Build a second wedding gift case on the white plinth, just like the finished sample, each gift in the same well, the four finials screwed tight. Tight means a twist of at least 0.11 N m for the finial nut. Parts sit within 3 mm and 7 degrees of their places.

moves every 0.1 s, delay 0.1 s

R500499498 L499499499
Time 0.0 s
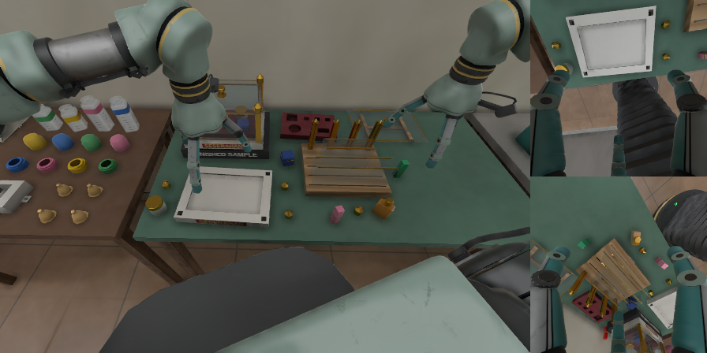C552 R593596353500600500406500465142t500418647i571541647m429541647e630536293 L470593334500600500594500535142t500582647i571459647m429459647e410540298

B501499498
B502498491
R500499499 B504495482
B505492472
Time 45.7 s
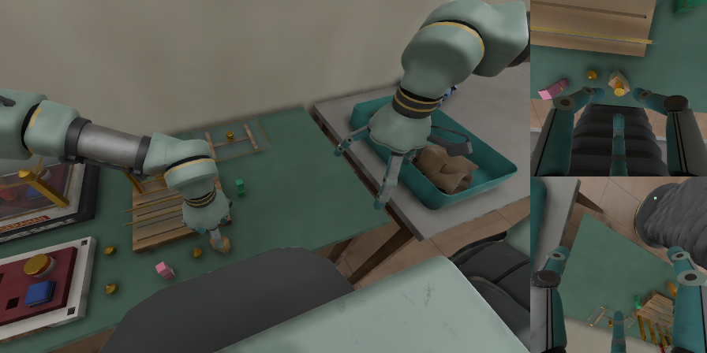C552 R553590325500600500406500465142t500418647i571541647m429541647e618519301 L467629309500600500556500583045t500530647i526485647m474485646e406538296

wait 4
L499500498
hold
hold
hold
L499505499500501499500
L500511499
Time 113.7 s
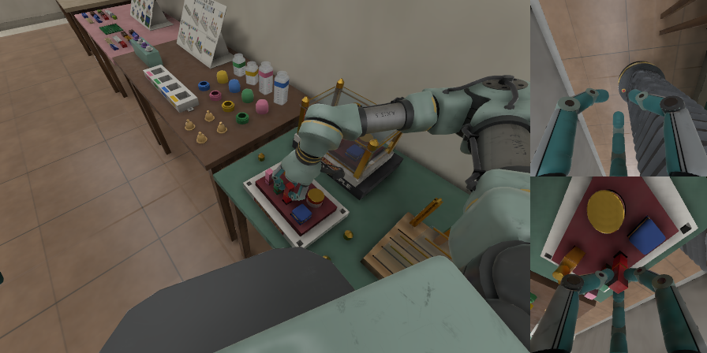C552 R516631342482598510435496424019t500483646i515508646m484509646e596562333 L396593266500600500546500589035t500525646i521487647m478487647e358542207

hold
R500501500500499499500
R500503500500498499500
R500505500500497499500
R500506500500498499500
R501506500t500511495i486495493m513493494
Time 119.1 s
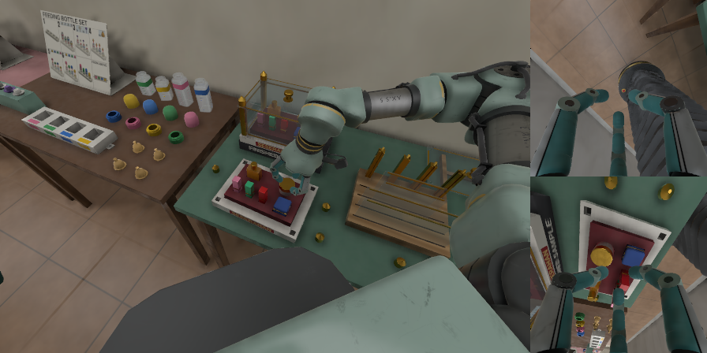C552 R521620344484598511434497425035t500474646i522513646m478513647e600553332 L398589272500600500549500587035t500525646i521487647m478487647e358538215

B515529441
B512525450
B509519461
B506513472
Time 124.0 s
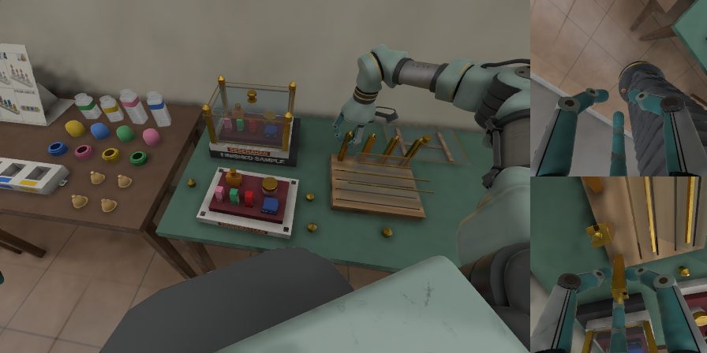C552 R567627389500600500419500442023t500480646i517510646m484510646e601553330 L395591267500600500546500589035t500525646i521487647m478487647e357540209

Rt500502500i498499500m502499500
Rt500501499i497498498m502499499
Rt500506497i492495495m508495496
Rt500511494i486491491m514492492
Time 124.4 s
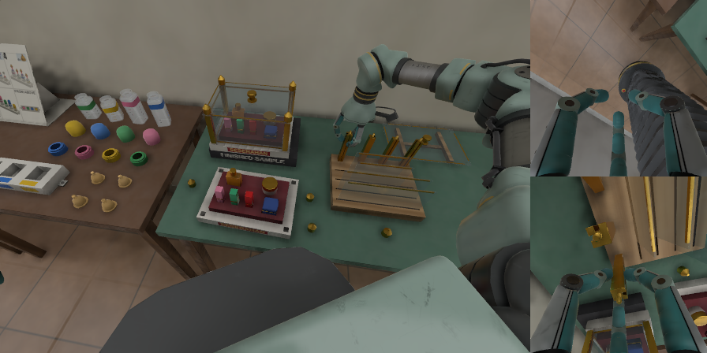C552 R567627389500600500419500442019t500482646i514509646m485509646e601553330 L395591267500600500546500589035t500525646i521487647m478487647e357540209

R501498499t500512495i486491492m515491492
R501494499
R501489499t500511495m513492493
R500481499
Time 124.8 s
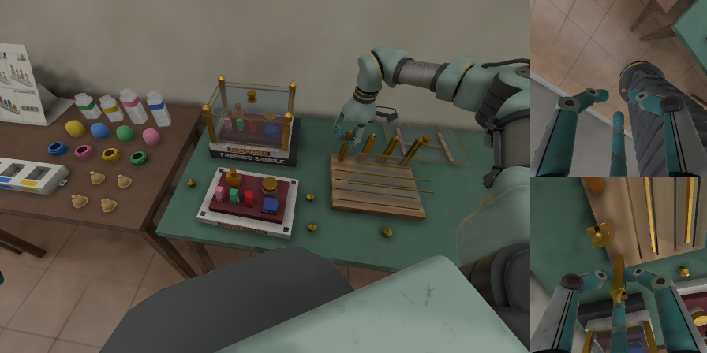C552 R567626389500600500419500442016t500483646i513508645m487508645e602553330 L395591267500600500546500589035t500525646i521487647m478487647e357540209

R500476499
R500474499
R500478499
R500485499
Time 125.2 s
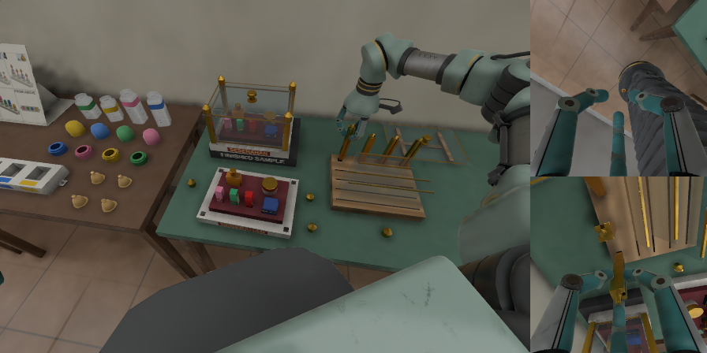C552 R567620389500600500419500442016t500483646i513508645m487508645e602550329 L395591267500600500546500589035t500525646i521487647m478487647e357540209

Rm512491492
hold
hold
hold
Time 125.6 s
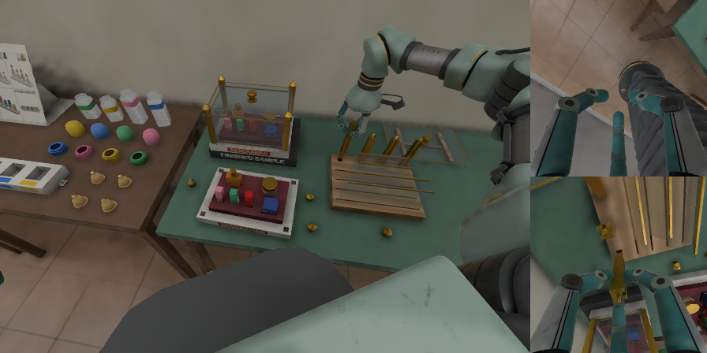C552 R567617389500600500419500442016t500483646i513508645m487508645e602549329 L395591267500600500546500589035t500525646i521487647m478487647e357540209

R495499496
R489499493
R478498486500501500500
R466497479501502500500
R451495470501503500500
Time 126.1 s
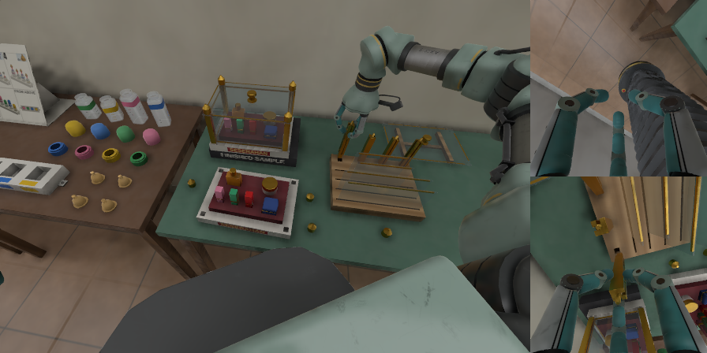C552 R564617388500600500419500442016t500483646i513508645m487508645e602549329 L395591267500600500546500589035t500525646i521487647m478487647e357540209

R439494463501503499500
R430493458501504499500
R428493456501504499500e474495516
R433494458501504500500t500512494i488492494m512490493
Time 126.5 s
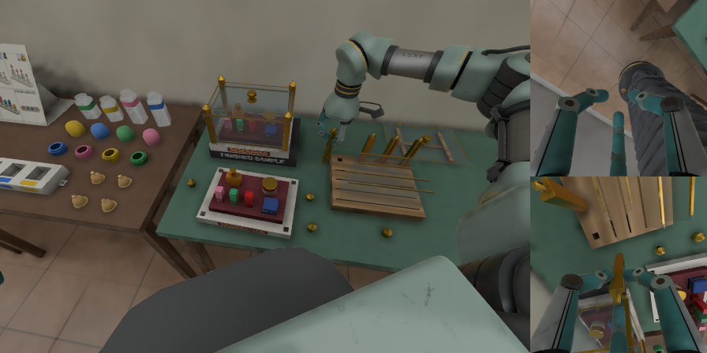C552 R547616378501600502417501445016t500483646i513507645m487508645e599548331 L395591267500600500546500589035t500525646i521487647m478487647e357540209

R442496464
R456504472500502500500
R470512480
R483517488500501500500
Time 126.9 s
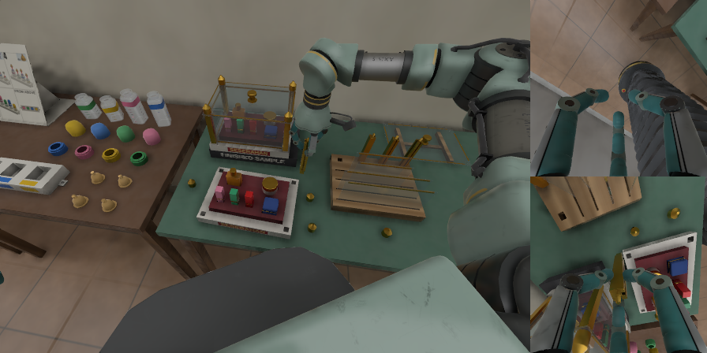C552 R528615367501600503415503448016t500483646i513507646m486508645e591548336 L395591267500600500546500589035t500525646i521487647m478487647e357540209

R491518493
hold
R499507498
hold
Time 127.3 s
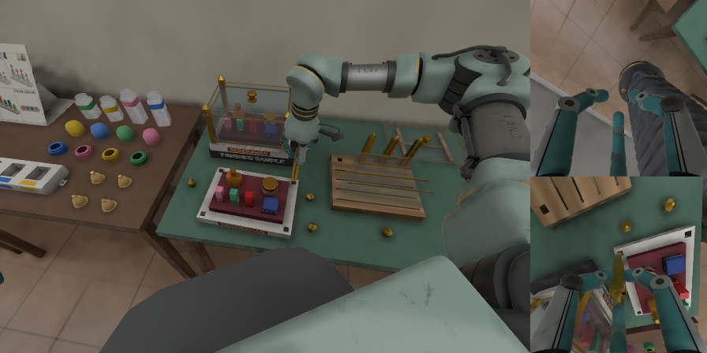C552 R523620364502600503414503448016t500483646i513507646m486508645e587551338 L395591267500600500546500589035t500525646i521487647m478487647e357540209

R501500499
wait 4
R501499500
hold
Rm512489492
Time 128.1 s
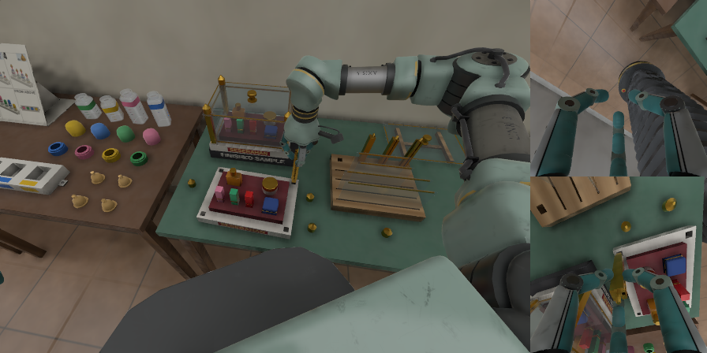C552 R523621364501600503414503448016t500483646i513507646m486508645e587551338 L395591267500600500546500589035t500525646i521487647m478487647e357540209

hold
hold
R501500499499500501500
R501502499498499501500
